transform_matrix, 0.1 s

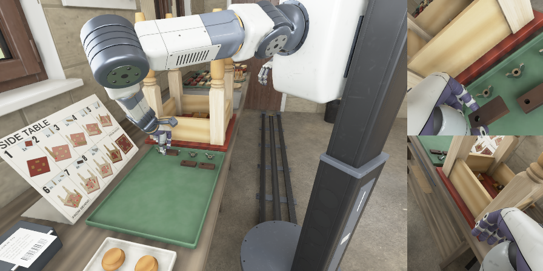R 477 -276 965, -12 7 -99, 17 98 5, 60, tips 15 9 124, 21 84 125, 4 85 126, -13 85 122, -28 87 109. L 374 400 827, -1 -1 -100, -69 73 0, 11, tips 15 -29 124, 15 -65 125, 7 -44 64, -10 -41 57, -22 -41 52. Base. Camera -342 644 1284, 76 -45 -47, -52 -85 -3
right matrix: -0.978 0.170 -0.123 0.477 0.162 0.984 0.072 -0.276 0.133 0.050 -0.990 0.965; gripper: 0.060; thumb: 0.015 0.009 0.124; index: 0.021 0.084 0.125; middle: 0.004 0.085 0.126; ring: -0.013 0.085 0.122; little: -0.028 0.087 0.109
left matrix: -0.726 -0.688 -0.009 0.374 -0.688 0.726 -0.011 0.400 0.014 -0.001 -1.000 0.827; gripper: 0.011; thumb: 0.015 -0.029 0.124; index: 0.015 -0.065 0.125; middle: 0.007 -0.044 0.064; ring: -0.010 -0.041 0.057; little: -0.022 -0.041 0.052
base: 0.000 0.000 0.000

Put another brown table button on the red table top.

right middle: 0.004 0.084 0.126; ring: -0.013 0.086 0.122
left matrix: -0.763 -0.645 -0.051 0.378 -0.640 0.763 -0.088 0.395 0.095 -0.035 -0.995 0.851; gripper: 0.000; thumb: 0.016 -0.038 0.122; index: 0.016 -0.056 0.123; middle: 0.007 -0.045 0.063; ring: -0.010 -0.042 0.056; little: -0.021 -0.041 0.052
